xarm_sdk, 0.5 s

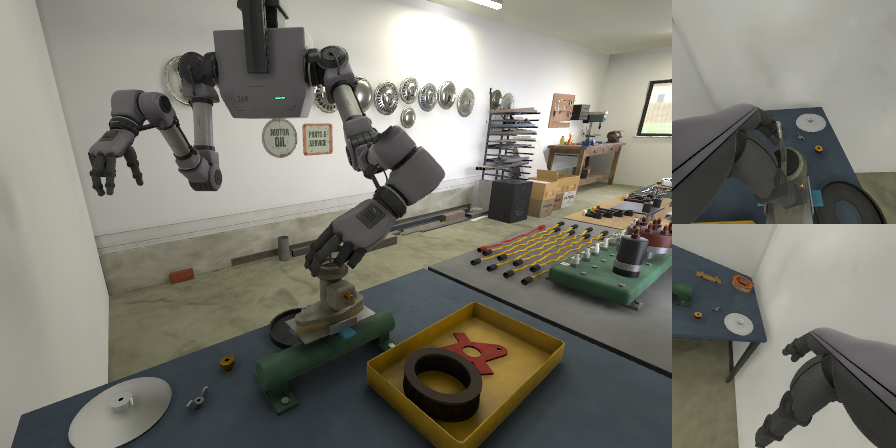R 410 -270 327, 0 0 -100, 100 0 0, 96, tips 15 -12 123, 26 106 124, 5 106 125, -11 40 66, -27 38 59. L 607 270 229, -21 -46 -86, -84 53 -8, 73, tips 15 -3 125, 24 -91 125, 5 -91 126, -11 -40 66, -27 -38 59. Base. Camera 1145 338 466, -95 -10 -30, -10 100 -1
right.set_servo_cartesian([410.2, -269.9, 327.3, -179.9, -0.1, 89.8])
right.set_gripper_position(850)
right.move_thumb(14.8, -12.3, 122.9)
right.move_index(26.0, 105.8, 124.2)
right.move_middle(5.0, 106.4, 125.2)
right.move_ring(-11.3, 40.1, 66.1)
right.move_little(-27.1, 37.7, 59.4)
left.set_servo_cartesian([607.1, 270.0, 228.9, -174.9, -30.3, -125.0])
left.set_gripper_position(646)
left.move_thumb(15.0, -2.8, 124.8)
left.move_index(24.5, -90.5, 125.0)
left.move_middle(5.0, -91.2, 125.8)
left.move_ring(-11.3, -39.6, 66.5)
left.move_little(-27.0, -37.6, 59.5)
base.move(0.0, 0.0, 0.0)

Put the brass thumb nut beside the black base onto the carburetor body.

right.move_thumb(14.9, -12.1, 123.0)
right.move_index(25.6, 105.3, 124.7)
right.move_middle(5.0, 106.6, 125.2)
right.move_ring(-11.3, 40.1, 66.2)
right.move_little(-27.2, 37.6, 59.2)
left.set_servo_cartesian([587.6, 263.3, 279.0, -176.6, -28.7, -119.4])
left.set_gripper_position(436)
left.move_thumb(15.0, -15.0, 124.7)
left.move_index(23.3, -78.4, 125.5)
left.move_middle(5.0, -77.2, 125.7)
left.move_ring(-11.5, -40.0, 66.1)
left.move_little(-27.1, -37.8, 59.3)
base.move(0.0, 0.1, 0.0)
